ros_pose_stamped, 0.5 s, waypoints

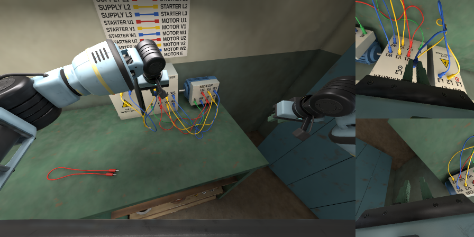R 501 -389 1008, 48 -11 -87, 22 97 0, 26. L 642 104 1041, 47 12 -87, -26 97 -1, 10. Base. Head 0 46. Camera 178 1 1348, 70 0 -72, 0 -100 0
right_pose: {position: {x: 0.5013, y: -0.3886, z: 1.0075}, orientation: {x: 0.109, y: 0.961, z: -0.029, w: 0.252}}
right_gripper: {position: 0.0259}
left_pose: {position: {x: 0.6424, y: 0.1038, z: 1.0410}, orientation: {x: -0.126, y: 0.959, z: 0.028, w: 0.251}}
left_gripper: {position: 0.0104}
base: {forward: 0.0000, left: 0.0000, turn_left: 0.000}
head: {pan: 0.000, tilt: 0.801}

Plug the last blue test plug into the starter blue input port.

right_pose: {position: {x: 0.5015, y: -0.3891, z: 1.0072}, orientation: {x: 0.109, y: 0.961, z: -0.028, w: 0.252}}
left_pose: {position: {x: 0.6922, y: 0.0737, z: 1.0217}, orientation: {x: -0.126, y: 0.959, z: 0.028, w: 0.252}}
left_gripper: {position: 0.0002}
base: {forward: 0.0001, left: 0.0000, turn_left: 0.000}
